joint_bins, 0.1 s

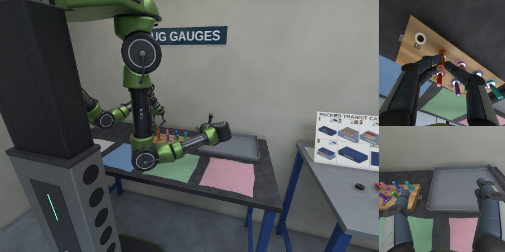R joints 57 -9 116 78 -107 27, 456 -400 180, 93 7 -37, 8 -100 0, 126, tips 0 -75 146, 12 74 147, -12 74 147. L joints -19 24 84 25 -80 139, 605 0 92, -3 4 -100, 47 -88 -5, 3, tips 0 12 144, 12 -8 146, -12 -8 146. Torso joints 696. Base. Camera -465 -545 577, 89 26 -38, 28 -96 1

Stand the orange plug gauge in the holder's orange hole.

128 128 128 128 128 128 255 128 128 128 128 128 128 128 128 128 128 128 127 128 129 127 0 128 128 128 128 128 128 128 128 128 128 128 128 128
